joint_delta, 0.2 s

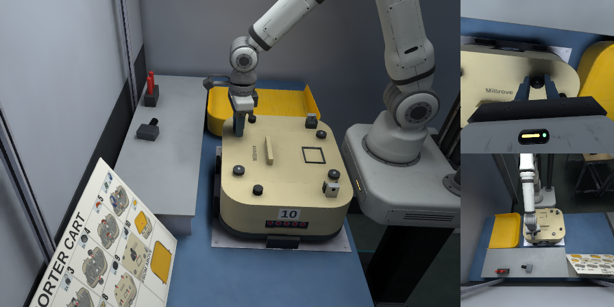R joints 1 21 119 0 40 168, 507 -9 159, 0 0 -100, 19 -98 0, 29. Torso joints 577. Base. Camera 554 857 769, -3 -78 -63, -100 -1 6

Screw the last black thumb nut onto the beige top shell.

R499501502500496252515 B500500500
